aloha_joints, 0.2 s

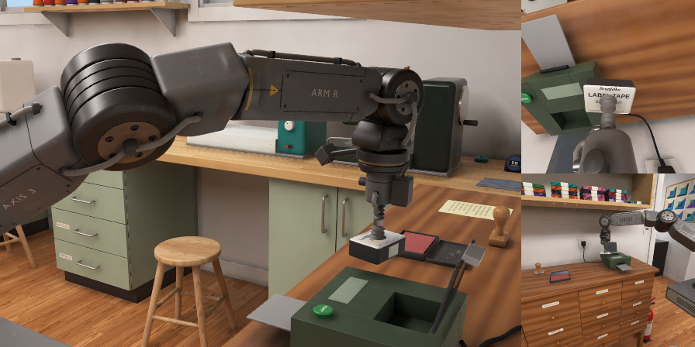R joints -22 54 52 57 -39 85 61, 486 433 124, -1 0 -100, -5 100 0, 0. Torso joints 505. Base. Camera 711 -262 393, -50 83 -24, 86 51 0
[-0.382, 0.938, 0.908, 0.990, -0.686, 1.481, 1.059, 0.00, 0.505, 0.000, 0.000, 0.000]

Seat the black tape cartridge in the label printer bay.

[-0.271, 0.925, 0.936, 1.039, -0.698, 1.470, 0.901, 0.00, 0.505, 0.000, 0.000, 0.000]
